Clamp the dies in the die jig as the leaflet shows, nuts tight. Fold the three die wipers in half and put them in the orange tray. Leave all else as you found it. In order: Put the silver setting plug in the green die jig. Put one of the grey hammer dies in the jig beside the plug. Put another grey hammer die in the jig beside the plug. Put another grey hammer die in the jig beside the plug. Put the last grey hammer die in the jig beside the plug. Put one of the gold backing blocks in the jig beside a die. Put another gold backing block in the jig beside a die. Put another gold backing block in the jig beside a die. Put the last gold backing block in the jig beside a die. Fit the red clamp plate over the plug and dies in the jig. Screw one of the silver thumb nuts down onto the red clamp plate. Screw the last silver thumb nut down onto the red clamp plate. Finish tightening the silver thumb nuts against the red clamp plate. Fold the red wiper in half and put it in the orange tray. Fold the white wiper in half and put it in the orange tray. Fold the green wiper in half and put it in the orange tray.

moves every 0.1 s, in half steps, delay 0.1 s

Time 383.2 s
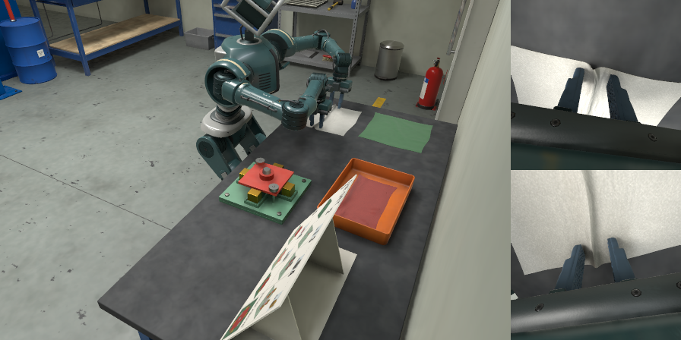C536 R566705611507599512585501447028e533652535 L594705655493599488585500447029e585651736

R501506498498500499490 L501506498500500500490
R504506498500500500490 L501506498500500500490
R504506498500500500491 L501504498500500500490
R501506498500500500494 L502506501500500500494
R501506498498500499495 L502506501500500500494
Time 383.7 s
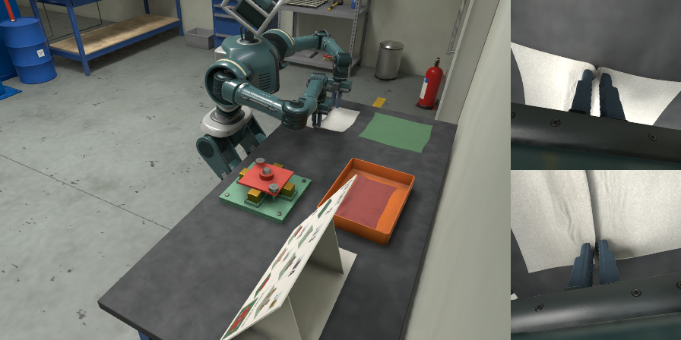C536 R566705611507599512585501448004e534652536 L595705655493599488585499447007e585652736

hold
hold
hold
hold
hold
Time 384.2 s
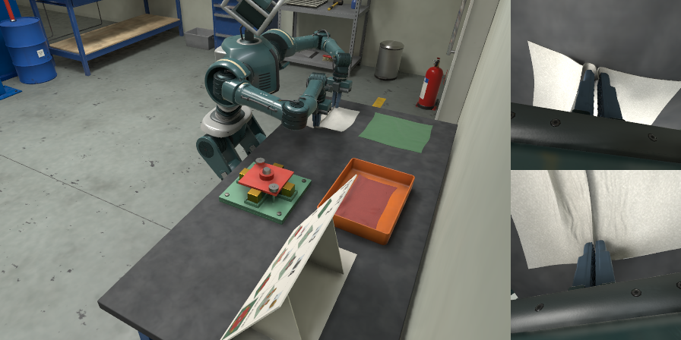C536 R566705611507599512585500448003e534652536 L595705655493599488585499447006e585652736

hold
L499508502
hold
L500506503
hold
hold
hold
L499508502
hold
hold
L500506503
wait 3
L499508502
hold
hold
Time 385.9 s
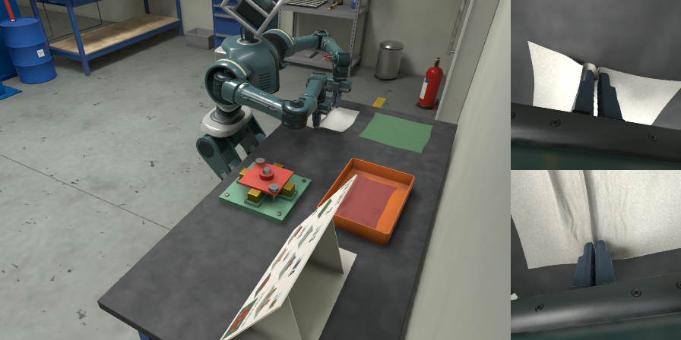C536 R566705611507599512585500448003e534652536 L595705655494599487585499448006e585652736

L500506503
hold
hold
hold
L499508502
hold
hold
L500506503
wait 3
L499508502
hold
hold
L500506503
hold
hold
L499508502
hold
hold
L500506503
hold
hold
R504496498500502500500 L499498502502502501500
R504486498498504499500 L500486500503502502500
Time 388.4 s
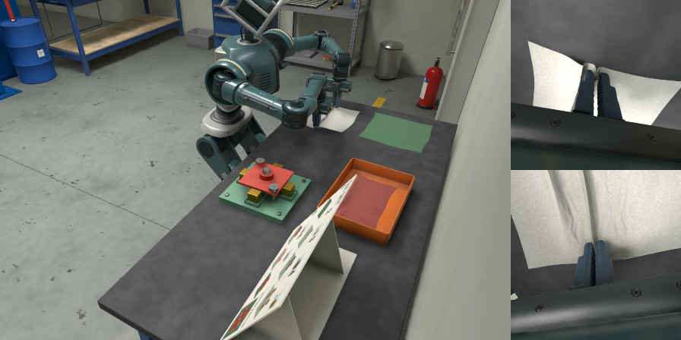C536 R566705611507599512585500448003e534652536 L594705655493599488585499447006e585652736

R503470500498504499500 L500470500
R500458500500502500500 L500460500
R500452500 L500454500
R500454500 L501454498
R500454500 L503454500
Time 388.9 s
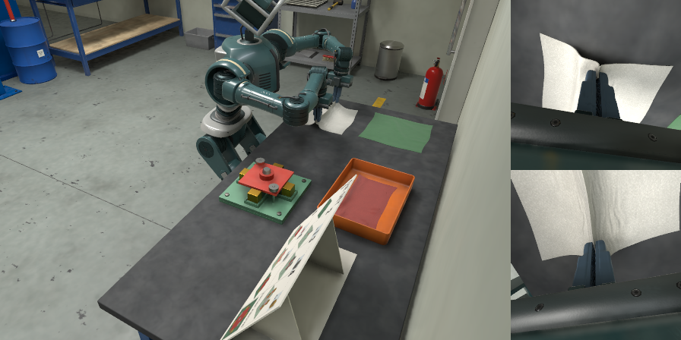C536 R567695611508599511584500446003e534646536 L594696655492599489585500447003e586649735

R502454501 L503454500499502502500
R503452500 L501454498
R503454500 L502454497
R504454498 L504456498
R505456496 L505456496
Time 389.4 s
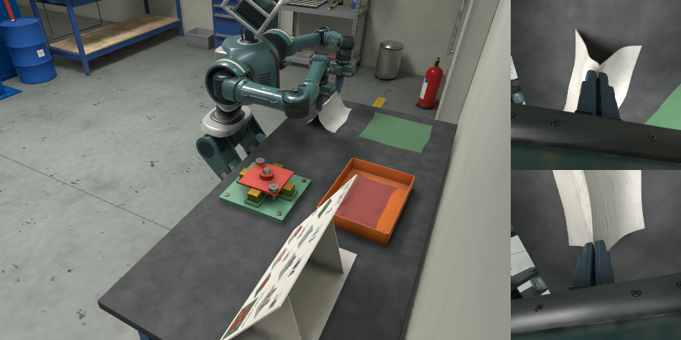C536 R567684611508599511584500446003e534641536 L595685655492599488584501446003e588647734

R508456493 L509456494
R512458491 L512456491
R517458488498500499500 L517458488501498498500
R519458484 L520460483500498497500e515480476
R522460481498502496500 L522462481498500496500
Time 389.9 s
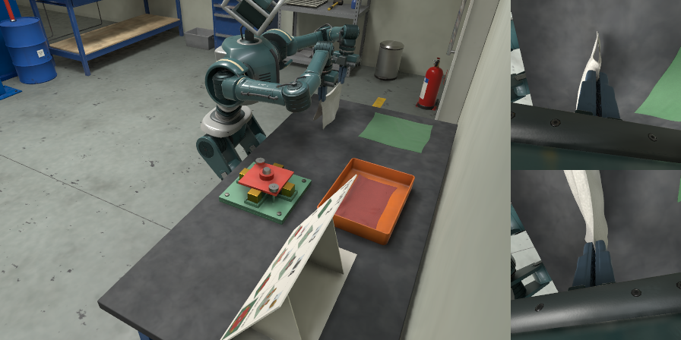C536 R569673609508599511584499446003e534635537 L598673653492599489584500446003e591644729

R524466478498502496500 L523466480
R526474479498500496500 L526474479498500496500
R526478479498500496500 L527480478
R525482477 L525482477498498496500
R527482475497500498500 L525482477498498496500
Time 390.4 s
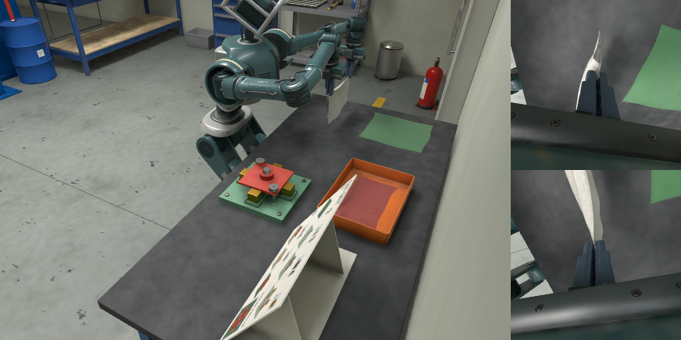C536 R576664603511599509584496445003e533630537 L604664647495599487584497447003e595640721

R528484473498500496500 L527484475498498496500
R529484472496500495500 L527486475498498496500
R530486467496498495500 L526486472496498495500
R530488467 L527486471496498495500
R532490464498498496500 L530488467496496495500
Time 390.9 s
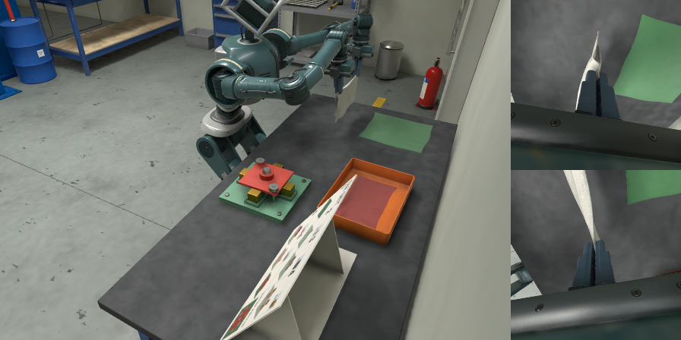C536 R583660596514599507584492446003e532629536 L611660640499599485585493448003e598638716

R535490464496498495500 L533492467498496496500
R536490462496498495500 L531494466498496496500
R533492463496498495500 L531494466496496495500
R533494463496498495500 L528496466496496495500
R530496467496498495500 L525496471496496495500
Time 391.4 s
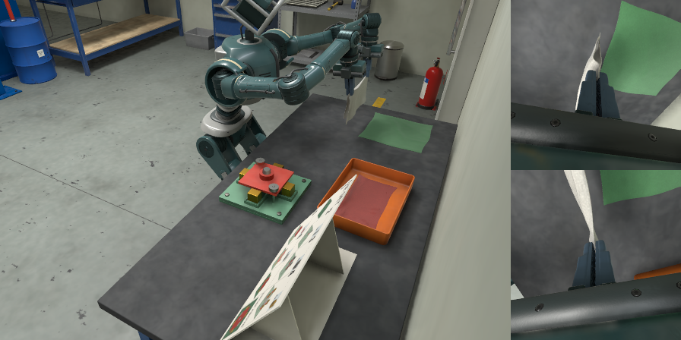C536 R592657586518598505585487448003e531628535 L619658631503598482587488452003e601637706

R524498475 L520498477498498496500
R516500482 L515500484
R507500490498500499500 L509500492
hold
L500500500500500497500
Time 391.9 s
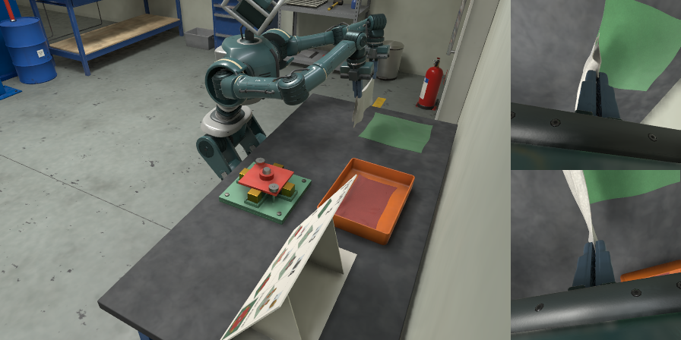C536 R597657581520598504585485449003e531628535 L623658626505598481587486453003e602636702

R500500500
hold
hold
hold
hold
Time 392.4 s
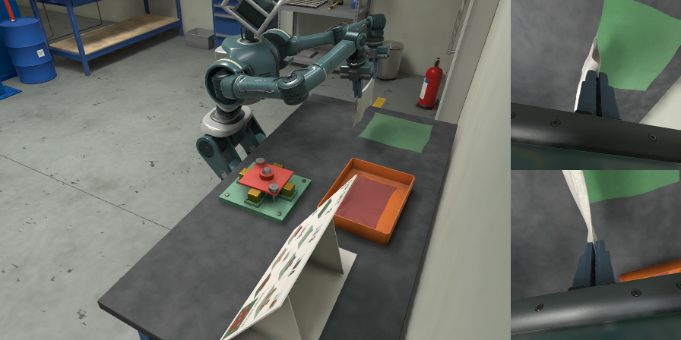C536 R597657581520598504585484449003e531628535 L623658626506598481587485453003e602636703

hold
hold
hold
hold
hold
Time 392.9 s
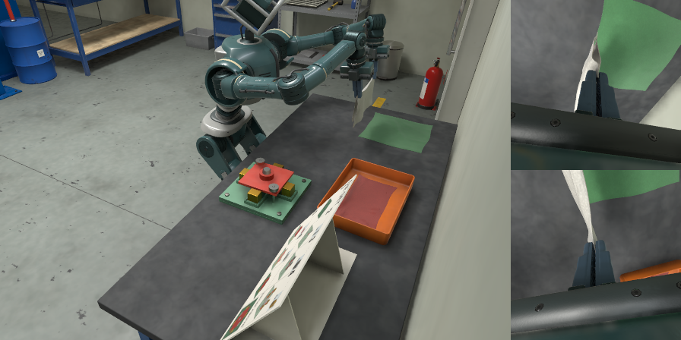C536 R597657581520598504585484449003e531628535 L623658626506598481587485453003e602636703

hold
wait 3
B500497499
B500493499
B500488498
B500484497
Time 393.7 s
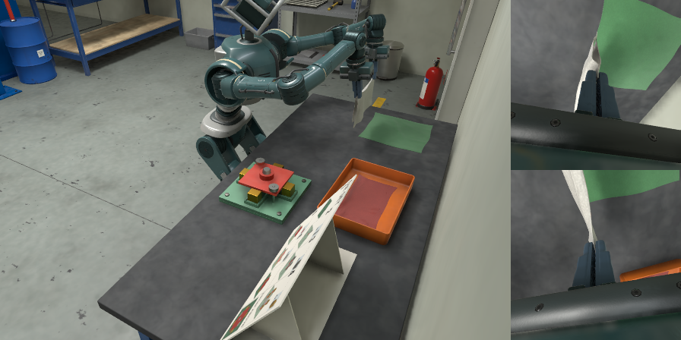C536 R596657580520598503585484449003e530628534 L623658625506598481587485453003e601636701

B499480496
B499477495
B499473495
B500470494
L500500500 B500467494
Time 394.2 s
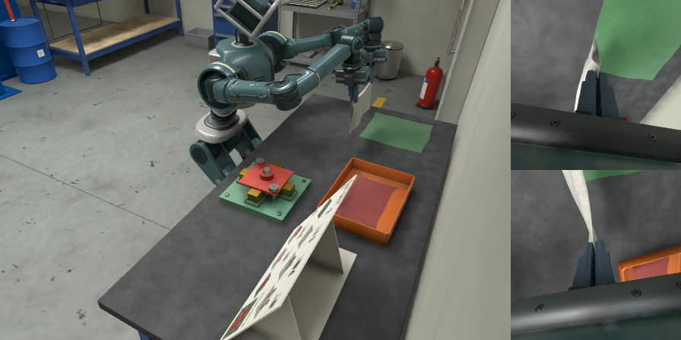C536 R590657569520598503584484448003e523628524 L617658613506598481586485452003e597636690

B499465493
B499464493
B499462492
B499461492
B499461493
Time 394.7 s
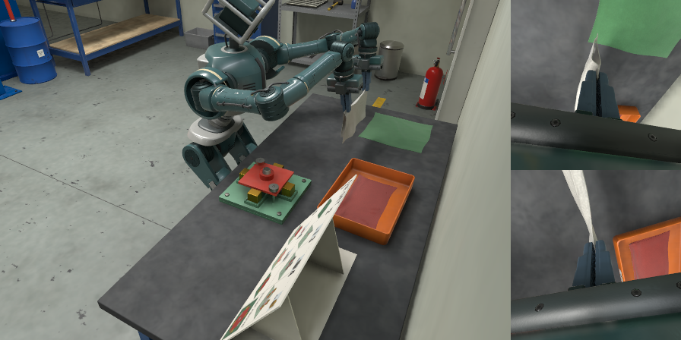C536 R578657548520598503582484445003e508628503 L606658592505598481585485449003e587636667

B499461493
B499462493
B499463492
B499464493
B500466493
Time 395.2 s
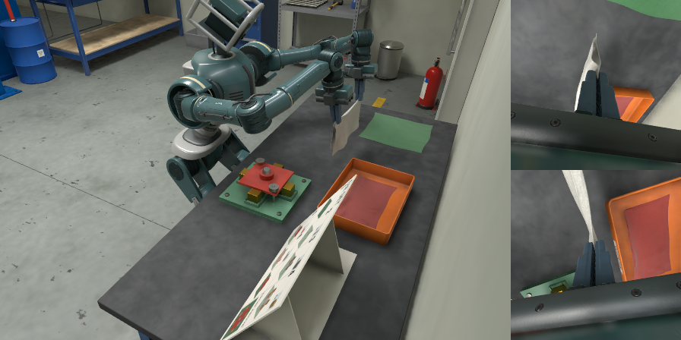C536 R565657528521598502581484443003e495628485 L595658571505598480583485447003e578636647

B500469494
B499472495
B499476495
B499480496
B500483497
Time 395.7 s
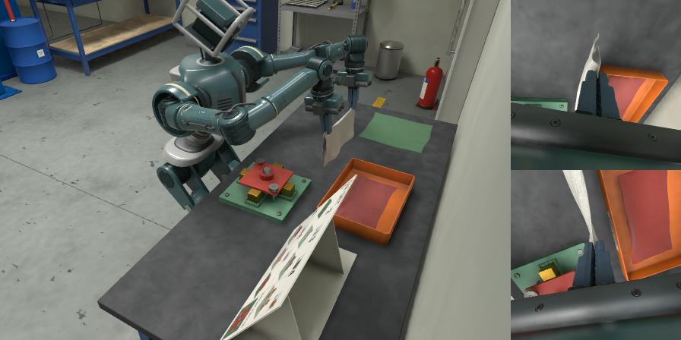C536 R555657513521598502580484441003e485628473 L586658556505598480582485445003e571636633

B500487498
B500491498
hold
hold
hold
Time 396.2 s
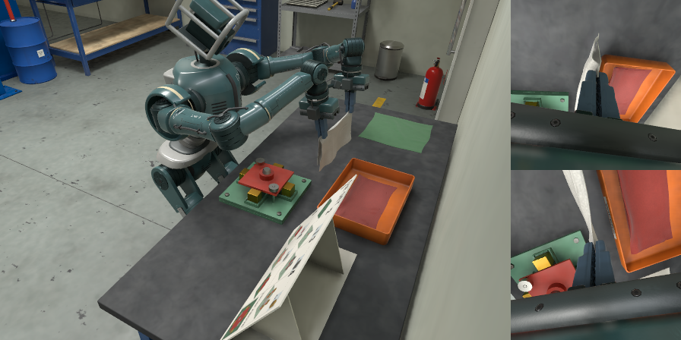C536 R552657508521598502579484441003e482628469 L583658551505598480582485445003e569636629

hold
hold
hold
hold
hold
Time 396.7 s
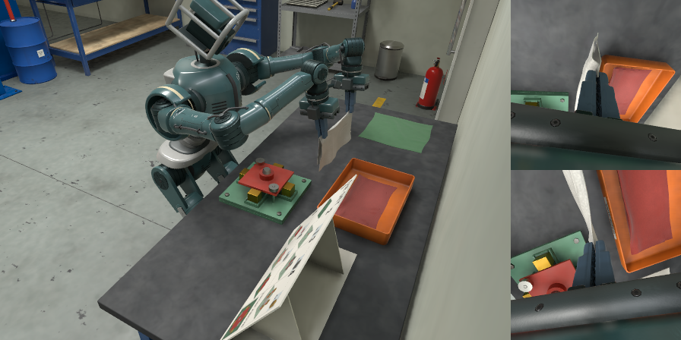C536 R552657508521598502579484441003e482628469 L583658551504598480582485445003e569636629

hold
R504500488 L501498486498500499500
R508502473500498497500 L503496470498498496500
R511502453496498495500 L507496450496496495500
R513498440495498494500 L512498441495496494500
R517498435496500492500 L514498438494498491500
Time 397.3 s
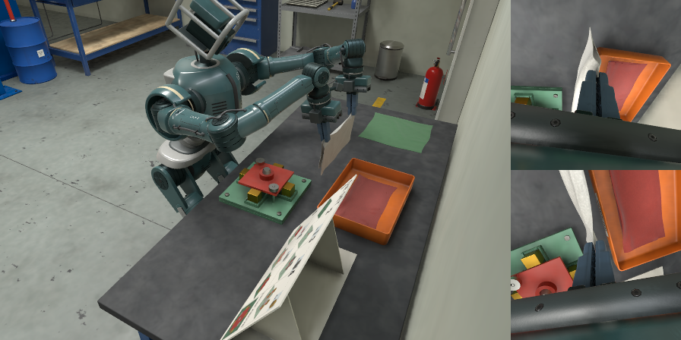C536 R554657500523597500579481442003e480629467 L584657542508597478583481447003e570635622

R521498436496500492500 L516498439494498491500
R523500437493500492500 L519500442494496491500
R525500441493500492500 L522500444494496491500
R525500444494500491500 L524500445494498491500
R528500443493500490500 L527500445494498491500
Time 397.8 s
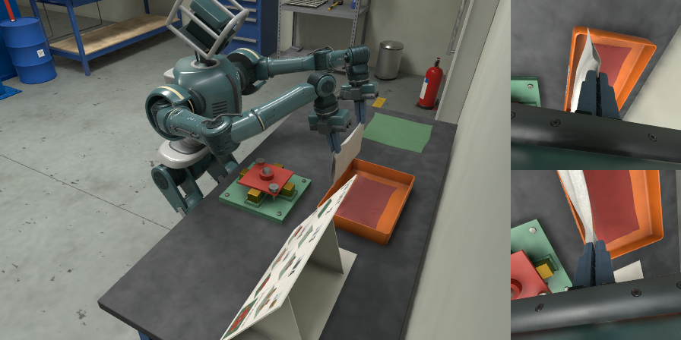C536 R560657484530595496578473443003e477630464 L589657526516595474582472450003e569634610

R529504445493498490500 L528506446493496490500
R532510444493498490500 L530510447491496488500
R534514445493500490500 L531514449491496488500
R535516447491502488500 L533516450493496490500
R538518453491500488500 L537518455493498490500
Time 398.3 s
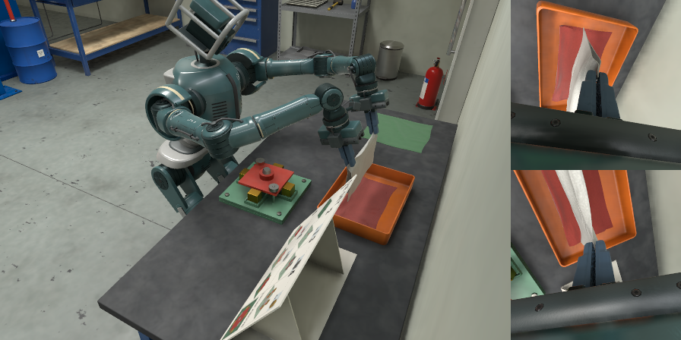C536 R569659469539591490575462446003e477632464 L597660512525591469581462455003e567634599

R540520457493500490500 L541520459494498488500
R543520463493502490500 L545520464494498488500
R547520465494502488500 L545520467493498490500
R547522468493502490500 L547522468493498490500
R546524469494502491500 L549526469494498491500
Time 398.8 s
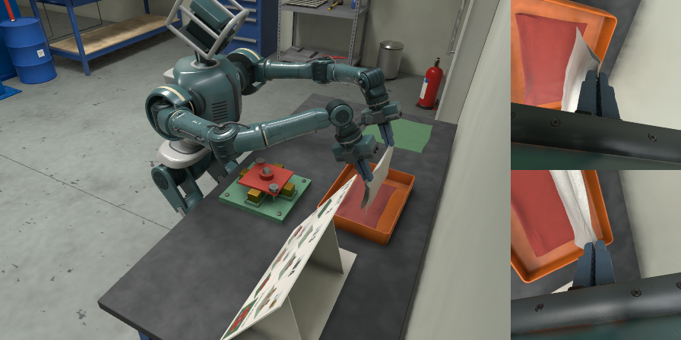C536 R581665459547587484570452447003e482635467 L608665502534587464577452459003e564636591

R543522473494500491500 L545524474494498491500
R538520476496500492500 L540520477496498492500
R529516482496502495500 L530516483496500495500
R520512487495502496500 L520512487498500496500
R510504493497500498500 L511506496
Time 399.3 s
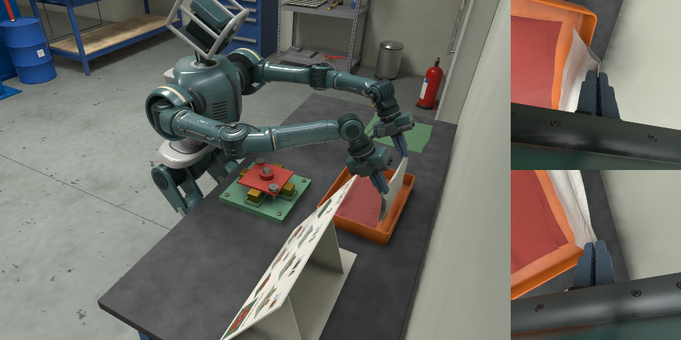C536 R589670454552583481567447449003e488638473 L618670497539584461575447461003e561639583

L504502498
hold
R500500500
hold
hold
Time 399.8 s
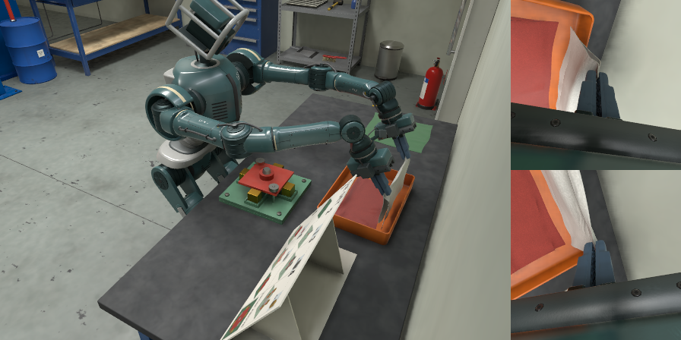C536 R590670453552583481567446449003e488638473 L618670496540583461575446461003e561639583

hold
hold
hold
hold
hold
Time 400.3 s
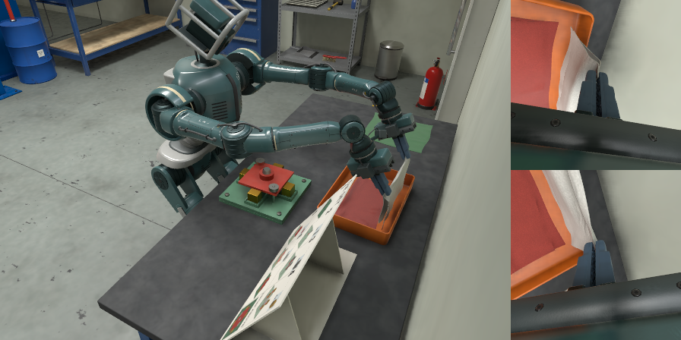C536 R590670453552583481567446449003e488638473 L618670496540583461575446461003e561639583

hold
hold
hold
hold
R499506502 L496506502498500499500
R495512504500502497500 L495512504
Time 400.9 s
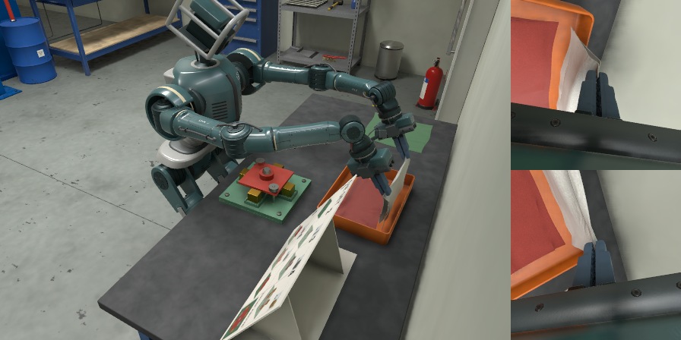C536 R590670453552583481567446449003e488638473 L618670496540583461575446461003e561639583

R490520507 L491520506497500498500
R487524508500500497500 L487522508
R484524511500500497500 L483524510497498498500
R483522512500500497500 L482522511
R479520511 L480520513500500497500
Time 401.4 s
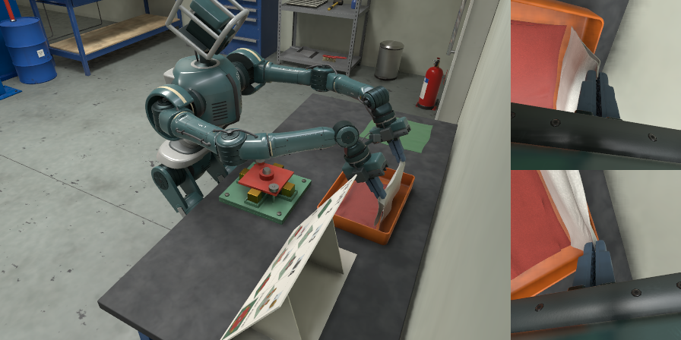C536 R587675455554582480565444449003e482642467 L615676498542581459574444463003e565643591

R479520511498500499500 L478520513
R480520513 L479522511
R480520513 L479520511
R479522511 L479520511
R479522511 L480522513
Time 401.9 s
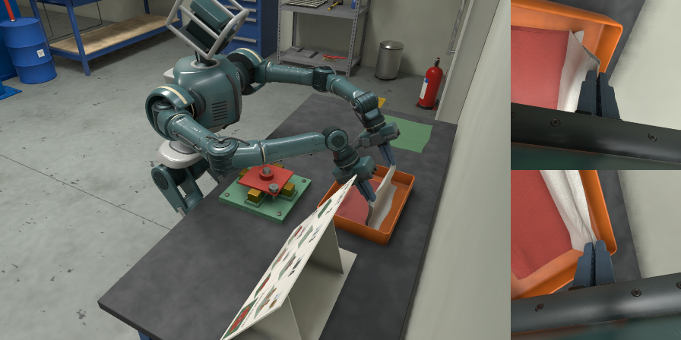C536 R582680458555581479565443449003e478644463 L610681501542581459573443463003e567646596

R480522513 L482524511
R482522511 L482522511
R482522511 L480520510
R480522513 L479522511
R480524513 L480524513
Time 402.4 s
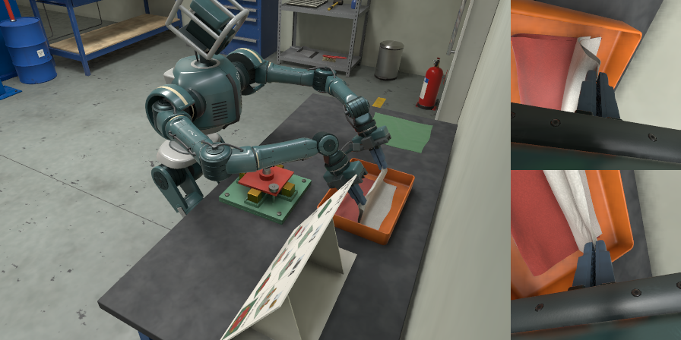C536 R577686461555581479565443449003e473647460 L605686504542581459573443463003e568648601

R482524511 L480522510
R480522510 L480522510
R480522510 L480522510
R480522513 L482522511
R480522513 L480522513
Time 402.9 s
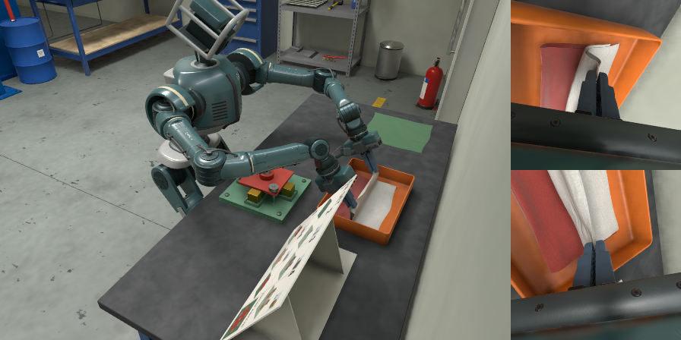C536 R571692464555581479565443449003e469650457 L599692507542581459573443463003e569651605

R479520511 L479520511
R479520511 L479518511
R479516511 L479516511
R482514511 L482514511
R486510509 L487510508
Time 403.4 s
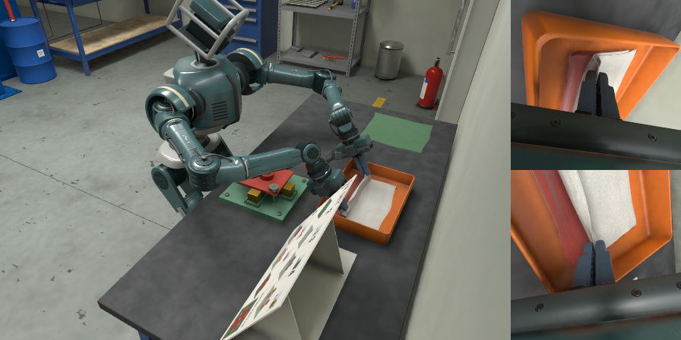C536 R566697467555581478565443449003e465652455 L594697510542581459574443463003e569654608

R491508506 L491508506
hold
hold
hold
R496498502503498502500 L497500500500500503500
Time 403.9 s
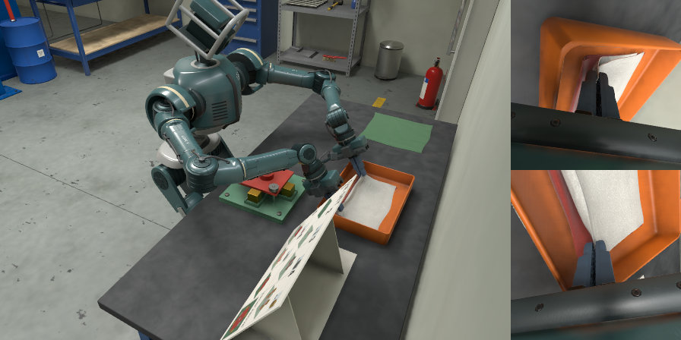C536 R564699469554581478565443449003e464653455 L592699512542581460574443463003e569655610

R495498504505498504500 L493498502502500504500
R493498502505498506500 L492498504504502505500
R492500504504498508500 L492498504505502506500
R492500504504498508500 L492500504505502506500
R492500504504500505500 L493500502504500505500
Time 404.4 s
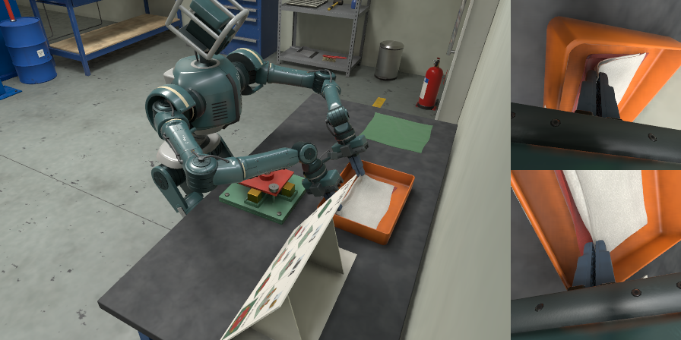C536 R562698470551584482568448448003e464652454 L590699513539584461575447461003e569654610

R496498502 L496500502502500504500
R499498502502500501500
hold
hold
R500500500500500500510 L500500500500500500510
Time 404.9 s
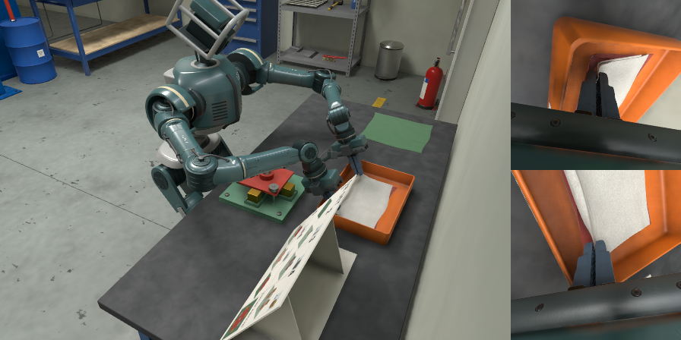C536 R561698470549586484569451447003e464652454 L589699513536585463577450460003e569654609

hold
hold
hold
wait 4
R494492501 L496492505
R489484502497500500500 L493482510
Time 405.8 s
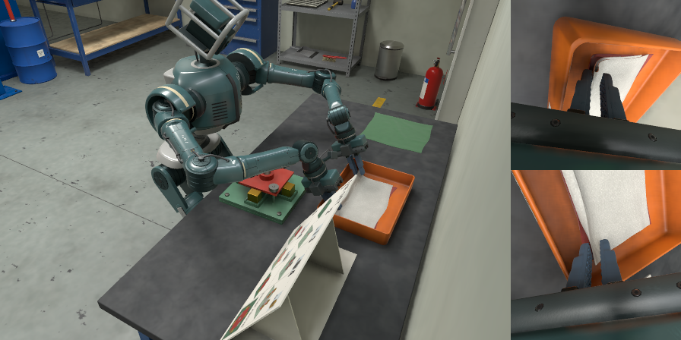C536 R561698470549586484569451447013e464652455 L589699513536585463577450460013e569654609

R484472505 L487470510502500501500
R483464510500500503500 L483462512
R483460510 L482458511502500504500
R482458511502500504500 L482458511502500504500
R480462513504500505500 L482462511504500505500
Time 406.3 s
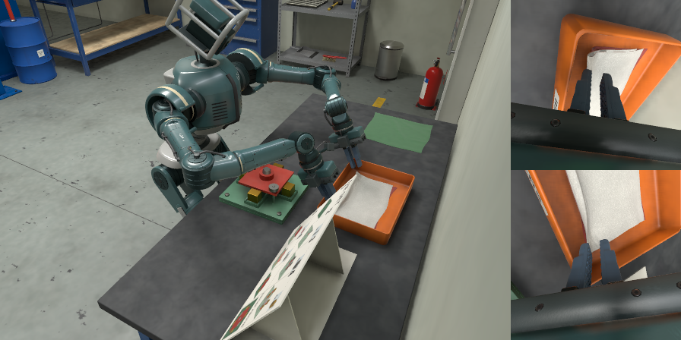C536 R557690472548586484570451448013e461647453 L586690516535587464578452459013e570649611

R482462514505498506500 L480464513504502505500
R484464518504498508500 L482466517504502508500
R484466521506498509500 L483466522506500509500
R487472523506498509500 L486470525506500509500
R491476521504498508500 L487476523505500506500
